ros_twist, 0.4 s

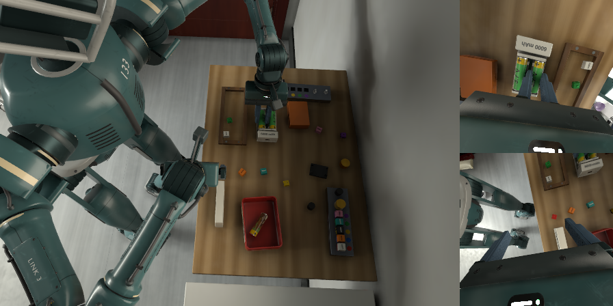R 311 1 122, -20 45 -87, 91 42 1, 110. L 374 258 29, 8 -19 -98, -91 -42 0, 17. Base. Camera 513 -244 841, -19 40 -90, 89 46 2

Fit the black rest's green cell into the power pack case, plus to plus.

right_twist: {linear: {x: 0.000, y: 0.000, z: 0.000}, angular: {x: 0.00, y: 0.00, z: 0.00}}
right_gripper: {position: 0.110}
left_twist: {linear: {x: -0.001, y: 0.000, z: -0.015}, angular: {x: 0.00, y: 0.00, z: 0.00}}
left_gripper: {position: 0.032}
cmd_vel: {linear: {x: 0.000, y: 0.000}, angular: {z: 0.000}}
